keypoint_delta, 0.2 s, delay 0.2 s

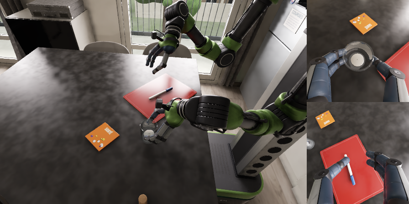R 5 385 611, -53 82 -21, -36 0 93, 39, tips 0 -29 146, 12 27 147, -12 28 147. L -2 461 334, -68 73 -4, -6 0 100, 51, tips 0 34 145, 12 -34 146, -12 -33 146. Camera 1399, 1 70 71, 100 -2 0

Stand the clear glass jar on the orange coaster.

R500500500501500496498500504t500500500i500500500m500499501 L421482503502499487499499516t500490498i500510498m500510498
